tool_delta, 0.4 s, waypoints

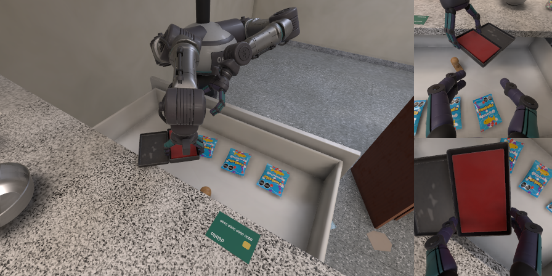R -50 366 322, -10 96 27, 98 4 19, 67, tips 0 -40 96, 8 38 97, -8 39 97. L 1 333 453, -51 59 -63, -78 0 63, 46, tips 0 29 96, 8 -28 97, -8 -28 97. Camera 545, 1 71 71, 100 -1 0

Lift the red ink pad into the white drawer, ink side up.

R500500500500500500484t500530497i500476499m500476499 L500499527499500501499t500500500i500500500m500500500
